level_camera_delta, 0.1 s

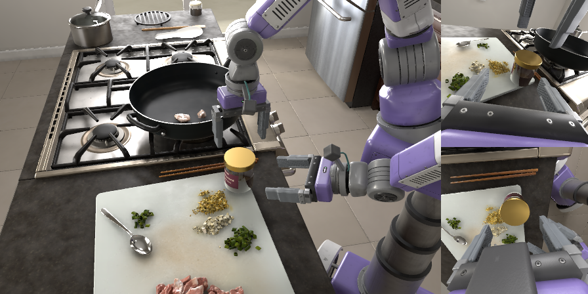R 40 521 666, 0 100 -2, 96 1 29, 94. L 123 589 601, -90 28 34, 35 -3 94, 94. Camera 691, -1 64 77, 100 1 0

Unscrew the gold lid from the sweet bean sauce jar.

R499501499502500500500 L508515528497497500500
